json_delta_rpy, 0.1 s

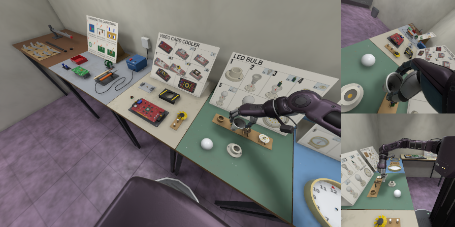R 493 -70 131, 1 0 -100, 2 100 0, 48, tips 12 7 105, 20 67 105, 6 67 105, -8 35 47, -18 35 43. Base. Camera 114 37 549, 50 32 -80, 54 -84 0

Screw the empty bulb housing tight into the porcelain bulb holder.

{"arm": {"position": {"x": -8.2, "y": -6.7, "z": -0.4}, "rotation": {"roll": 0.0, "pitch": 0.0, "yaw": 9.1}, "grip": 0.41}}
